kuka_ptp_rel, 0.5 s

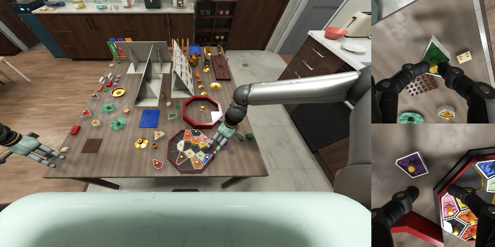R joints 97 40 -121 114 -64 -3 27, 439 -205 106, -4 1 -100, -69 73 3, 36, tips 0 -28 145, 23 102 129, 0 26 146, -23 99 132. L joints 99 90 -116 75 -74 5 -43, 348 688 130, 0 -2 -100, 48 88 -2, 9, tips 0 14 145, 23 -90 139, 0 -12 146, -23 -88 141. Torso joints 791. Base. Head 0 56. Camera 124 2 726, 56 0 -83, 0 -100 0

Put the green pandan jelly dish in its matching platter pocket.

R: PTP_REL {A1 -3.02, A2 3.39, A3 -1.35, A4 -2.92, A5 3.51, A6 -2.81, A7 2.28}
R: GRIP(37.1)
L: PTP_REL {A1 -1.87, A2 -6.70, A3 3.31, A4 17.52, A5 -0.89, A6 -4.28, A7 -4.32}
L: GRIP(0.0)
L: SET_index({index_x 0.0, index_y 1.7, index_z 1.0})
SET_torso({t1 -1.0})
